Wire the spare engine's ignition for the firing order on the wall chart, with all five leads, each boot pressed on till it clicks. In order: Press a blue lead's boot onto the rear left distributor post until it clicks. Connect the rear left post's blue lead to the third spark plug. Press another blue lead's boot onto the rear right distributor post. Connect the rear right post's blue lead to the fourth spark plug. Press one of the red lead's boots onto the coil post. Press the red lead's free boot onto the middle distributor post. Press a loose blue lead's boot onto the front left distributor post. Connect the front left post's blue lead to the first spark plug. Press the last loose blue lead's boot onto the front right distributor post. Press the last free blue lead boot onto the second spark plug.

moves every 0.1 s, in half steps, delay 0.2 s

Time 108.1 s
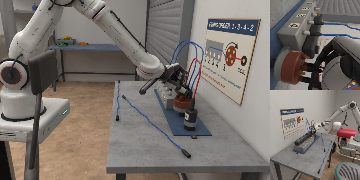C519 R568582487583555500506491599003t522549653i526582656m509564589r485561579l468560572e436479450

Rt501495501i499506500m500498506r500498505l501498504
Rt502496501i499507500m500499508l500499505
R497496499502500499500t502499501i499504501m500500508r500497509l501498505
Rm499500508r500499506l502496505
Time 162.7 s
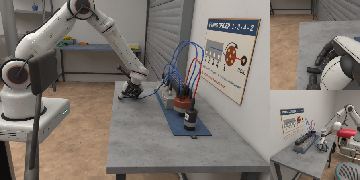C519 R486617547451585519537500593014t525542655i525592657m509562605r486557594l469556584e444490473

R497510497l501499500
R497498499
Rt498500501i499501501
hold
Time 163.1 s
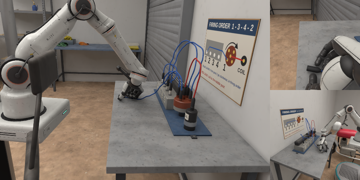C519 R486618547451585519537500593014t526542654i525591656m509562605r486557594l470555584e445490473

hold
hold
Rt500499500
R499500496t500503500i500497500
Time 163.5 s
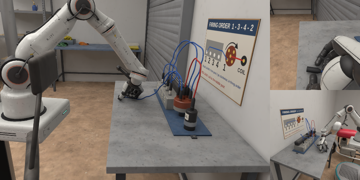C519 R486618547451585519537500593014t524542655i524592656m509562605r486557594l470555584e444490473

Rt500505500i501495500
R497502497
R497504497i501495500
Rt499502500i500495500
Ri500495500
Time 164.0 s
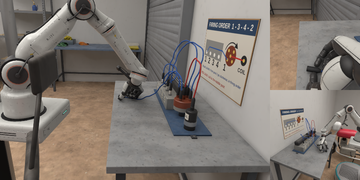C519 R486618547451585519537500593008t525546654i525588656m509562605r486557594l470555584e445490473

Rt499503500i500496500
R497504499t499503500i500500501
Rt499503499i500497499
Rt500510496i502489495m500500496r500501497l500501497
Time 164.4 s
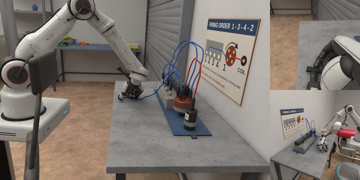C519 R486618547451585519537500593003t525548654i526582656m509562605r486557594l470555584e445490473

Rt501517492i503483491r500500496l501501496
R497502499t502519491i504482490m500500495r500500496l501501496
Rt501519492m500500495r500500496l501501496
R497502499i501482491r500500496
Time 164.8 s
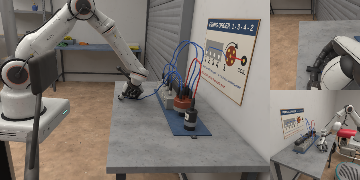C519 R486618547451585519537500593000t526550653i526580655m509562602r486557591l470556582e445490473

R495504498t501519491i496484492m500500496r500501496l500501497
Rt501520490m500500496r500501496l500501497
hold
R497506497m500500496r499501496l500501497
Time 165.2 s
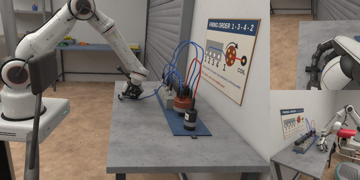C519 R486618547451585519537500593000t526549655i535578655m509562596r486557586l470557577e445490473

hold
Rt502520490i491487493m500501497r499501497l500501498
Rm500502498r500502498
Ri496483491
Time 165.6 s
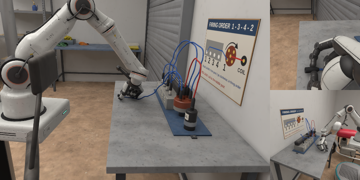C519 R485618547451585519537500593000t525550654i538577655m509562591r486558581l469559574e444490473

hold
R499504496
R501490497500500500500
R504472499500500496500
